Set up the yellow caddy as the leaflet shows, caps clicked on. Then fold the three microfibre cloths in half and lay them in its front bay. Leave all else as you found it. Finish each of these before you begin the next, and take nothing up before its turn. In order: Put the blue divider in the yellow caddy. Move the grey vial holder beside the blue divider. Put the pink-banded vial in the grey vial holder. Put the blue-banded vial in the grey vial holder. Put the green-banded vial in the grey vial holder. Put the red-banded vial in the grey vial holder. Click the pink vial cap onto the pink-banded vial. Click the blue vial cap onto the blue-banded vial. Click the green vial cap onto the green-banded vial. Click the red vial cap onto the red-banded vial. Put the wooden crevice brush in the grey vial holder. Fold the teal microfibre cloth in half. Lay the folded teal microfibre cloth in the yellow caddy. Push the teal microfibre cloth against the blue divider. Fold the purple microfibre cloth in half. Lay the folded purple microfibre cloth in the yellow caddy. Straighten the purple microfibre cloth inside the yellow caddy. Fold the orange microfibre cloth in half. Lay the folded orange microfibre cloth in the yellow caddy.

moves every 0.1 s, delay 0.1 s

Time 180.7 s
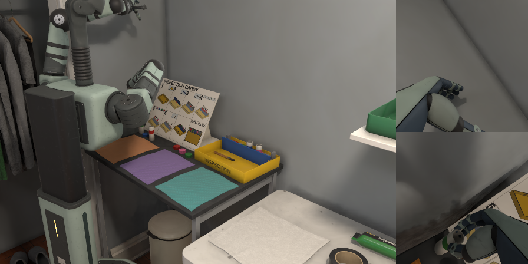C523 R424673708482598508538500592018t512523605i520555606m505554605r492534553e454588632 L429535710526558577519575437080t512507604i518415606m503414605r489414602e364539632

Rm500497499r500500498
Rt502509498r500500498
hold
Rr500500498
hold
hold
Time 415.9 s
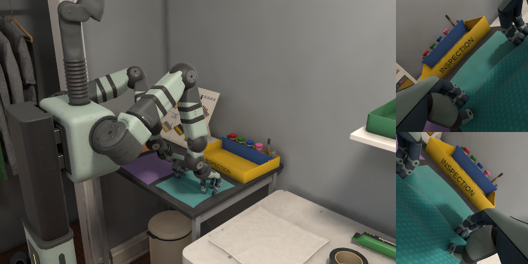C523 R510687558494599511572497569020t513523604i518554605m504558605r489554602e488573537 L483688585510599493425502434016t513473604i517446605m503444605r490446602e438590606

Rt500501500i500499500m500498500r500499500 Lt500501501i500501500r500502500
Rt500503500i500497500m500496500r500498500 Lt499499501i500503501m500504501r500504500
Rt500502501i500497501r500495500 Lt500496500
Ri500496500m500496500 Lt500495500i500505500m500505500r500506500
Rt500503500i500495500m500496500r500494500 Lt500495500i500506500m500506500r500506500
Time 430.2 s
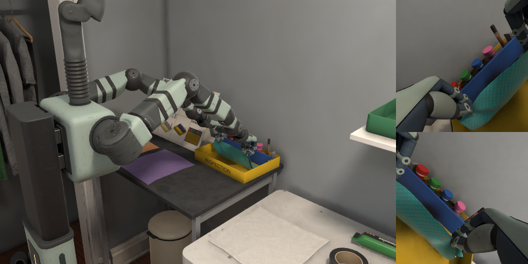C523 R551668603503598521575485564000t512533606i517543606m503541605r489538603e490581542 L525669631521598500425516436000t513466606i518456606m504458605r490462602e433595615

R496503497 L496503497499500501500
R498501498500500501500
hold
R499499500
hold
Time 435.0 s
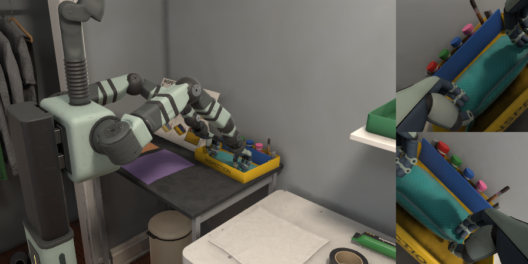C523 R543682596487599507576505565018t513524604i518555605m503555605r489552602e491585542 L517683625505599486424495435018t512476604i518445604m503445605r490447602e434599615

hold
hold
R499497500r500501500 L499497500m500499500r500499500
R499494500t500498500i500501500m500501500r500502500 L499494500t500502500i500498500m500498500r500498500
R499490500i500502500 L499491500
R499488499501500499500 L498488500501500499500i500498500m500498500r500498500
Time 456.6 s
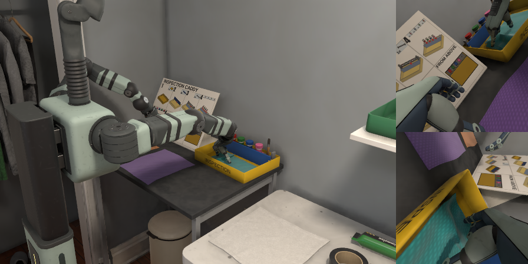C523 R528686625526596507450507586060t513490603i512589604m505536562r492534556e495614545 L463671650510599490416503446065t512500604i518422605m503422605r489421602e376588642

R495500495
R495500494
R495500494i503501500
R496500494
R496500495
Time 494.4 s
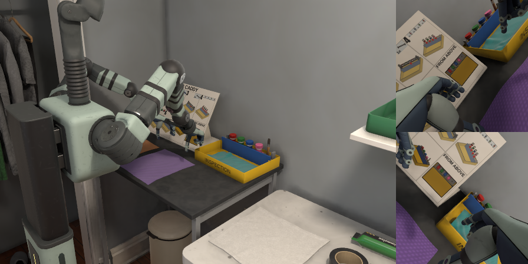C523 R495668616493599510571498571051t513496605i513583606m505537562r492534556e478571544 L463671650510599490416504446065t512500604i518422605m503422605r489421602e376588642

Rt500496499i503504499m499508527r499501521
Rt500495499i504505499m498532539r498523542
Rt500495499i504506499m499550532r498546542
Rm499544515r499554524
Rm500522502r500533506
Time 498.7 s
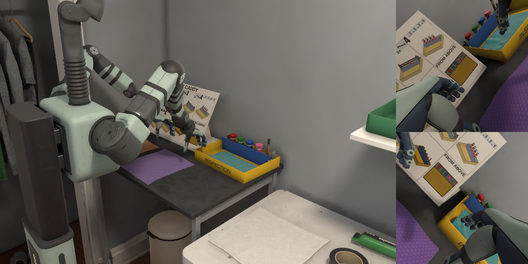C523 R494669616493599510571498571080t513490603i518586605m503588605r490589602e478571544 L462672650510599490416503446065t512500604i518422605m503422605r489421602e386574635

R484505489501501500500t500502501i500499500 L487503486501497500500
R480507487t500503501i500499500r500497500e502503501 L484505483500497501500
R477507486t500511502i500494501m500496500r500495500e505505501 L482506481500496501500
R477508486t500502500i500497500m500497500r500498500e501505503 L482506480500496501500
R477507486t500503500i500498500m500499500r500496500e499505504 L482506480500496501500
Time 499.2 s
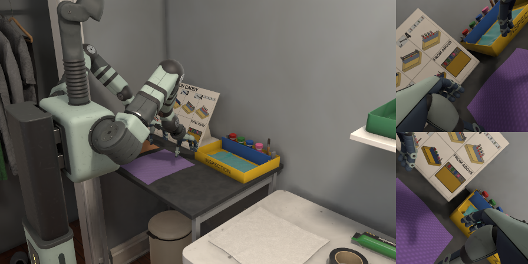C523 R484672610493599511572497570073t513498605i517583606m503585605r490584602e478571544 L454675641510599491420503440065t512500604i518422605m503422605r489421602e383573635

R476507486500501500500t500512501i500492501m500496500e497505505 L482506481500496501500
R477508486t500500499i500498500m500497500e499508506 L482506481501496500500
R478510487t500500499i500498500m500495500r500497500e502513507 L483509482501496500500
R481512488t500501500i500500499m500498500e505516507 L485512483500497501500
R486514490t500514500i500492500m500495500e507520507 L489514487
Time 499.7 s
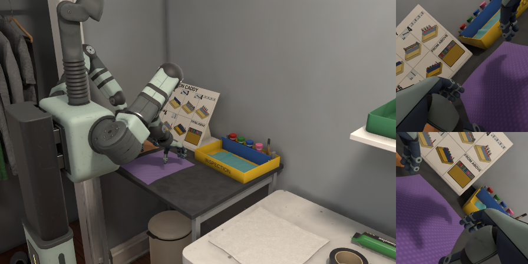C523 R472677603493599511572497569066t513501605i517578606m503580605r490580602e477575547 L444679632510599492424503435065t512500604i518422605m503422605r489421602e382574635

R490515492t500501500i500501500m500499500e507521507 L492515491
R493513495t500495499e504517506 L495513494
R495509496 L496509496
R498504497 L498504497500499500500
hold
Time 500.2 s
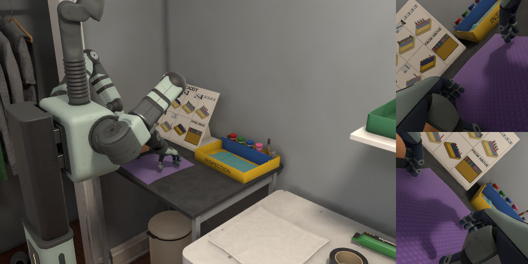C523 R468684601493599511572498569065t513501605i518579606m503579605r490579602e479583550 L441686629509599492425502434065t512500604i518422605m503422605r489421602e384579638

R500500498
hold
hold
hold
R500501499e503505500 L500501499
R500503499e506509500 L500502499
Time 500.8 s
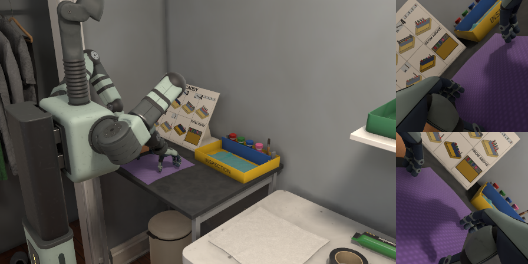C523 R468684600493599511572498569066t513500604i518579606m503579605r490579602e479583550 L441686628509599492425502433065t512500604i518422605m503422605r489421602e384579638

R500503499e507510500 L500503499
R500503498e506509500 L500503499
R499504498e503508501 L500503498
R499503499e500506502 L500503498
Re500503501
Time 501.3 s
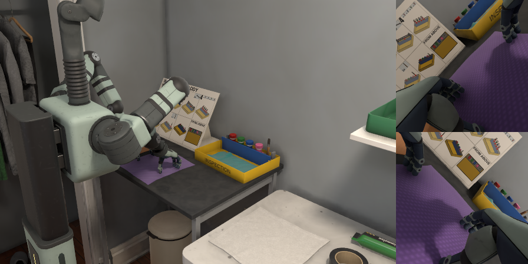C523 R468687600493599511572498569066t513500604i518579606m503579605r490579602e482587550 L441688628509599492425502433065t512500604i518422605m503422605r489421602e385581639

L500500499
hold
hold
R500501498 L499500499
R500502499 L499502499
R499503499 L500503498
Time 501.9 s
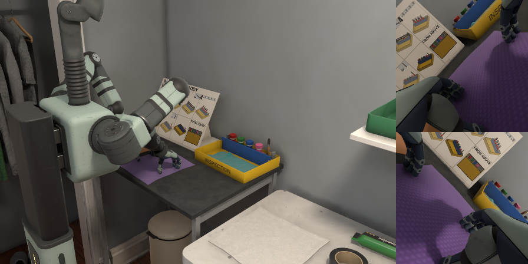C523 R468687600493599511572498569066t513500604i518579606m503579605r490579602e482588550 L441688628509599492425502433066t512500604i518422605m503422605r489421602e385582639

R499503499 L500503498
R499504499 Lm501499500
hold
Lm501499501
R499503499
Lt501500501
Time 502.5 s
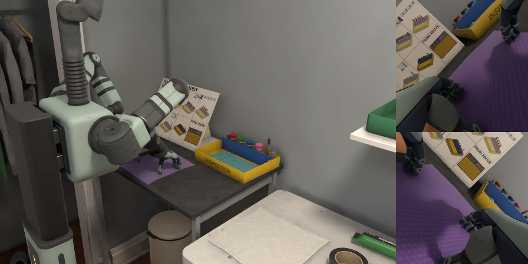C523 R468688600493599511573498569066t512500604i518579606m503579605r490579602e482588551 L441689628509599492426502433066t512500604i518422605m503422605r489421602e386582639

hold
Lm501498501
Rt501501501m500500501
hold
L500504498500501500500t501499500i500502500m500501500r500502500
Ri500501500r500499500 Lt501494501i500505501m500502500r500506500
Rt501506500i500498500m500498500r500495500 Lt501488501i499508501m500504500
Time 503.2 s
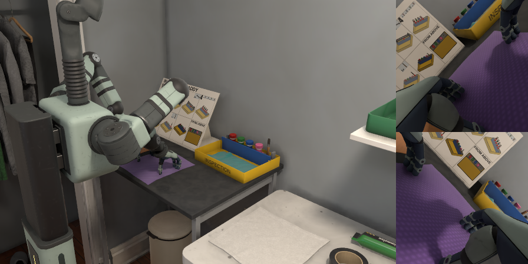C523 R468688600493599511573498569066t512500605i518579606m503579606r490579602e482588551 L441688628510599493425502434065t512500605i518423605m503423605r489422602e386582639

Rt501512500i500494500m500496499 Lt501489501
Rt501519500i500491501m500494500 L499503499i500503500r500502500
Rt501517500r499498500 L500503499500500500500t501491501
R501503500500500500500t501512500i500497500r499497500 Lt501493500
Rt501509500i500500499r500498500 Lt501487500i500502500m500505500r500501500
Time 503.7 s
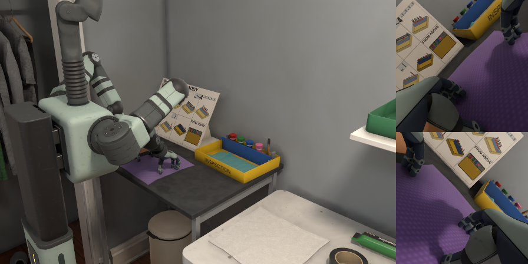C523 R467688600493599510572498569056t512505605i517571607m503577605r490574602e482588551 L441688628509599492425502434059t512498606i518429606m503423605r489428602e386582639

R501503500t501502500i500503499m500498500r500501500 L500503500500500500500t501482499i500505499m500506499
Rt500499500m500499500 Lt502472497i500511499m500509499r500501500
Rt500497500i500504500r500503500 L500502500t502473496i500511498m500510499r500503500
Rt500499500i500501500r500499500 Lt502476496m500509499r500506500
Rt501505500i500497500m500498500r500495500 Li500508499m500511500r500509500
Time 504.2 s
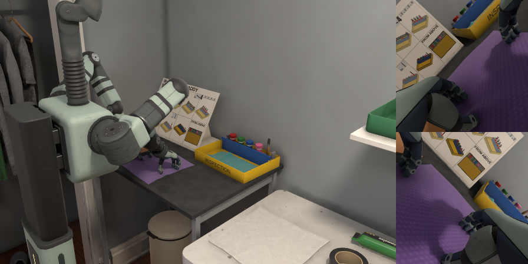C523 R468688601493599510573498569057t512505605i518574606m503575605r489575602e482588551 L441689628509599492425501434028t514477604i518441605m503432604r489430602e385582639

R499503498t501512500i500492500m500497500r500494500 Lt499499500i500505500m500509501r500510500
Rt501520498i500489499m500496500 L499502497t499504501i500502500r500511500
Rt501519498 L498503497t499505502m500506500r500510500
Rt501514499m500494500r500497500 L498504497499500501500t499505502i500499501m500506500r500507500
Ri500498500m500492500r500494500 Lt499504501i500499501
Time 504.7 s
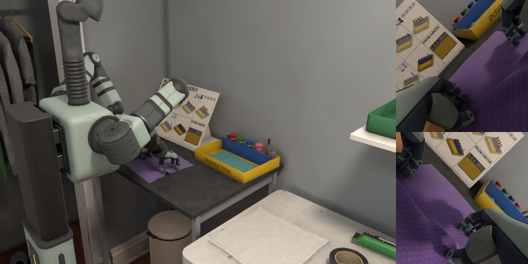C523 R468688601493599510572498569038t513517604i517563605m503573605r489569602e482588551 L442688629510599493425503434021t513475603i518445604m503437605r489445602e386582639

Rt500502500i500498500m500492500r500492500 Lr500503500
R499503498t500501500i500499500m500494500r500495500 Lt500504500i500498500m501504500r500499500
Rt500497500i500504500m500497500r500502500 Lt500508501i500493501m501498501r500492501
Rt500492500i500509500m500501500r500508500 Lt500513500i500487500m500492500r500484500
Rt500490500i500509500m500502500r500510500 Lt500514501i500486500m500490500
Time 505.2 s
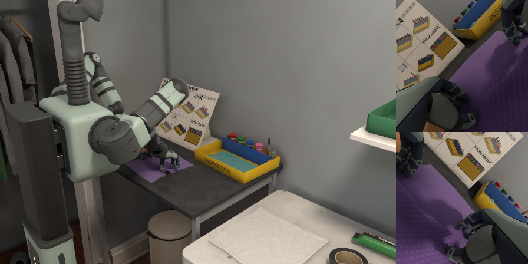C523 R468688601493599511572497569037t513517604i517564605m503570605r489564602e482588551 L442688629510599493425503434028t513480604i518440606m503438605r489443603e386582639

Rt500489500 L498503497t500515500m500490500r500488499
Rt499488501r500503500 Lt500516501m500490501r500490499
Rt499487501 Lt500516500m500492501r500495500
Rt499486500m500503501 Lt500516500
Rt499486500 Lt500515499r500501500
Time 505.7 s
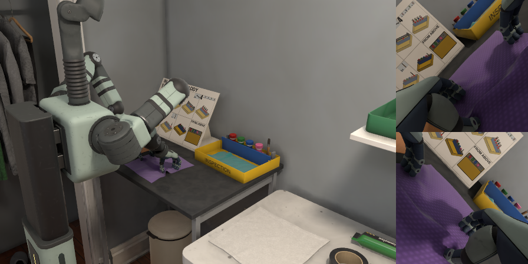C523 R468688601493599511573498569045t513513604i518571605m503571605r489572602e482588551 L442688629509599492425502434048t513489604i518428605m503428605r489427602e386582639

Rt499485500 Lt500514499
Rt499486500
Rt499487499 Lt500498500i500502500m500500501r500503500
Lt500484500i500507500m500504500r500506500
Rt500498499i500496500m500499500r500497500 Lt501471498i500513499m500507500
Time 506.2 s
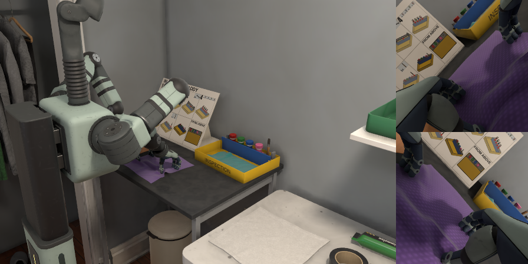C523 R468687601493599511573498569053t513506605i518571605m503572605r489572602e482588551 L441689628509599492425502434059t513499604i518429605m503427605r489429602e386582639

Rt500511499i500492500m500496499r500494500 Lt502466495i500515498m500510499
R498504498t501522498i500488499m500493499 Lt501475496i500509498r500504500
Rt502532495i500484498m500489499r500495500 Lt500490498i500503500r500502500
Rt502529495i500489498m500489499r500496500 Lt499508502i500494501m500503500r500499500
Rt501519497m500491500r500494500 Lt499519504i500488502m500499501r500495500
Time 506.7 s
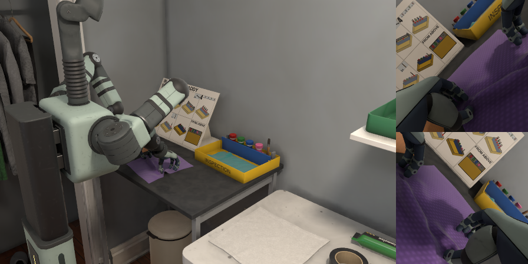C523 R467688600493599510572498569029t513520604i518556604m503568604r489565602e482588551 L441689629509599493425502434019t514469601i518443604m503432604r489435602e386582639

Rt500502500i500497500m500491500r500491500 Lt499521503i500488501m500498501r500495500
Rt499494502i500500501r500491500 Lr500495500
Rt499493502m500493500r500492500 Lt499515501m500497501r500498500
R498504497t499494502i500501501r500495500 Lt499515500m500497501
Rt500495501i500501501m500494500 Lt499516500m500496501
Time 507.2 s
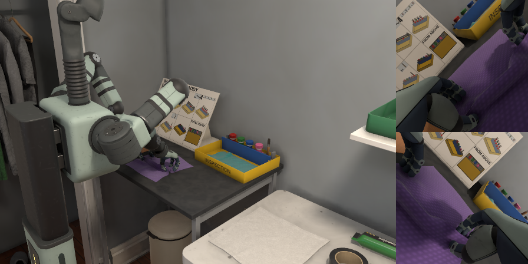C523 R468688601494599511572497569020t513526603i518553604m503563605r489554602e482589551 L442689629509599492425502434040t513483604i518431605m503432605r489429602e386582639

Rt500496501i500501501 Lt499516500
R497504496r500499500 Lt499513500
Rt500496501i500502501m500496501r500501500 Lt500501500i500501500m500499501r500504500
Rt499493501i500507501m500499501r500507500 Lt500492500i500504500m500501500r500507500
Rt499489501i500512500m500504500r500513500 Lt501485499i500508500m500503500
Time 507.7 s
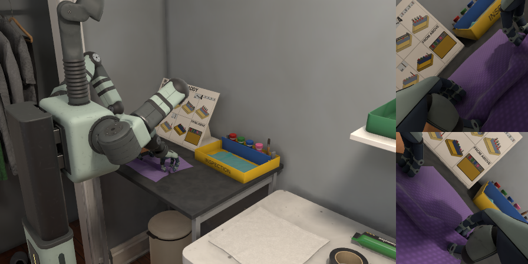C523 R468688601494599512572496569024t513522604i518555605m503563605r489553602e482589551 L441688629509599492425502434047t513491604i518431605m503431605r489431602e386582639

Rt499489501i500512500m500505500r500510500 Lt501482498i500509499m500505500
Rt500488501m500505500r500510500 Lt501485498r500503500
Rt500486501m500505501 Lt500492499m500507500r500504500
Rt500484501m500505501 Lt499500500i500501500m500507500r500506500
Rt499483500m500506501 L498503497t499503501
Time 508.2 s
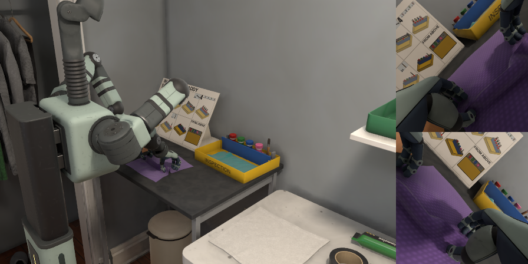C523 R468688601493599511573497569034t513520604i518568605m504565605r489568603e482588551 L442689629510599493425502434026t514475603i518440604m503433605r489439602e386582639

R498503497t499481500 Lt499504501i500500501r500504500
Rt499481500m499506501 L498504497i500499501
Rt499484500 Lt500503500
R498504497m499505501 Lt500503501r500501500
Rt500493500i500499500m500503501r500499500
Rt500505500i500496500m500499500r500496500 Lt500503501
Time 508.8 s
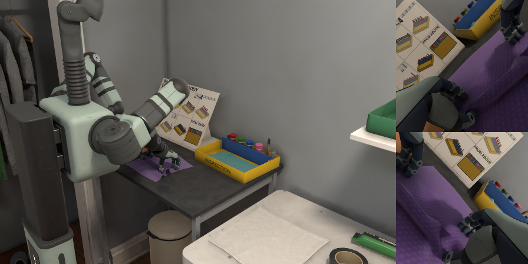C523 R468688601493599511573498569047t513509604i518568605m503569605r489569603e482588551 L442689629510599493425503434028t513478604i518440605m503435605r489444602e386582639

Rt501513499i500492499m500496500r500495500
Rt501516498i500491499m500494499r500495500
Rt500513498i500495499r500496500 L497504497
R499503498t500506500i500499500m500493500r500495500 L497503497t500504501
Rt499500500m500493500r500495500
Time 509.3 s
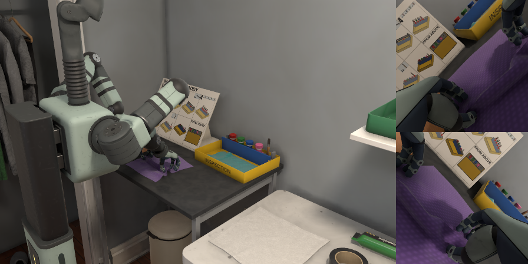C523 R468688601493599511572497569030t513521603i518559604m503568604r489562603e482588551 L442689629510599493425503434028t513478604i518440605m503435605r489444602e386582639

Rt500497501m500495501r500497500 L496503496t500505501i500499500r500499500
R496503496t500494501i500505501m500499501r500504500 Lt499508501i500496500m500500501r500494500
R495504495t499493501i500506501m500499500r500507500 L496504495t499507500i500497500m500501500r500493500
R495504495t499489501i500509501m500503500r500511499 L496504495t499511500i500494500m500498500r500489500
R495504495t499492501i500503500m500497500r500504499 L496504495t500508500i500498500m500502500r500495500
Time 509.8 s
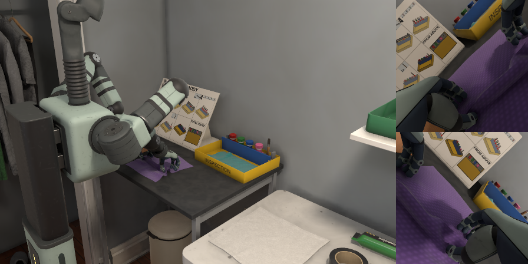C523 R468688601494599511573497569035t513519604i518565606m503569605r489564603e482588551 L441688629510599493425503434033t513480604i518436605m503433605r489438602e386582639

R494504494t499486500i500504499m501500500r500505500 L496504496t500511501i500496500m500500501r500494500
R494504494t499487500i500500499m500496500r500501500 L495504496i500499500m500502501r500498500
R494504494t499483500i500504500m500499500r500504500 L495504495t500514501i500495500m500498501r500495500
R494504495i500501500m500495500r500501500 L495504495t500512500i500498500m500501500r500499500
R494504495t500483499i500504500m500499500r500504500 L495505495t500516500i500495500m500497500r500496500
